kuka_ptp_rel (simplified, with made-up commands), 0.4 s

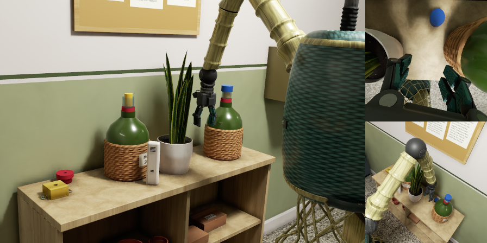R joints 151 30 -45 118 5 -21 3, 422 -677 210, 0 0 -100, -87 -50 -1, 71. Torso joints 797. Camera 489 1202 667, 2 -97 -24, -100 -3 5

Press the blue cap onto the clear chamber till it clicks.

PTP_REL {A1 -6.89, A2 5.23, A3 2.92, A4 -13.90, A5 0.26, A6 -6.23, A7 0.68}
GRIP(74.3)
